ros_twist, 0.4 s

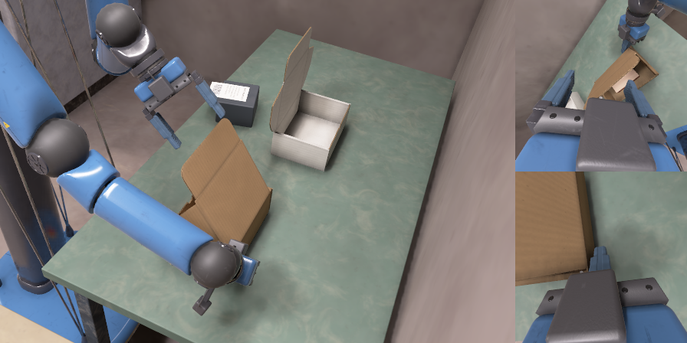R 586 -107 49, 1 64 -77, 100 -2 0, 0. L 445 -40 314, 70 -2 -71, -63 -49 -60, 94. Base. Camera 777 -708 888, -21 71 -67, 92 37 9

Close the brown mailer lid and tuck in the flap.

right_twist: {linear: {x: -0.009, y: 0.012, z: -0.013}, angular: {x: 0.00, y: 0.00, z: 0.00}}
right_gripper: {position: 0.000}
left_twist: {linear: {x: 0.051, y: -0.002, z: -0.038}, angular: {x: 0.00, y: 0.00, z: 0.00}}
left_gripper: {position: 0.094}
cmd_vel: {linear: {x: 0.000, y: 0.000}, angular: {z: 0.000}}
